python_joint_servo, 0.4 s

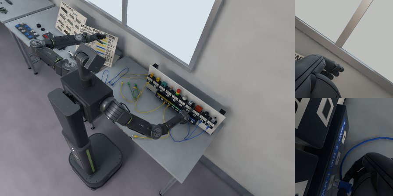R joints 33 41 -20 56 52 -61 103, 607 -445 57, 55 58 -60, -4 -71 -71, 2, tips 14 29 90, 15 50 92, 5 38 53, -8 36 47, -18 35 43. L joints 79 101 -88 113 148 -7 21, 507 401 386, 55 -79 -26, -82 -57 0, 81, tips 13 10 103, 18 -89 104, 3 -90 105, -11 -90 102, -24 -88 86. Torso joints 798. Base. Camera -327 -655 1390, 52 32 -79, 66 -74 13
right.servo_j([0.567, 0.723, -0.341, 0.985, 0.901, -1.068, 1.798])
right.gripper.move(0.002)
right.move_thumb(0.014, 0.029, 0.090)
right.move_index(0.015, 0.050, 0.092)
right.move_middle(0.005, 0.038, 0.053)
right.move_ring(-0.008, 0.036, 0.047)
right.move_little(-0.018, 0.035, 0.043)
left.servo_j([1.379, 1.771, -1.529, 1.967, 2.580, -0.115, 0.363])
left.gripper.move(0.081)
left.move_thumb(0.013, 0.010, 0.103)
left.move_index(0.018, -0.089, 0.104)
left.move_middle(0.003, -0.090, 0.105)
left.move_ring(-0.011, -0.090, 0.102)
left.move_little(-0.024, -0.088, 0.086)
torso.move(0.798)
base.move(0.000, 0.000, 0.000)

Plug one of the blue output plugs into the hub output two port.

right.servo_j([0.618, 0.695, -0.355, 0.932, 0.876, -1.072, 1.804])
right.gripper.move(0.000)
right.move_thumb(0.016, 0.043, 0.082)
right.move_index(0.018, 0.034, 0.083)
right.move_ring(-0.008, 0.035, 0.047)
left.servo_j([1.383, 1.766, -1.535, 1.961, 2.582, -0.116, 0.359])
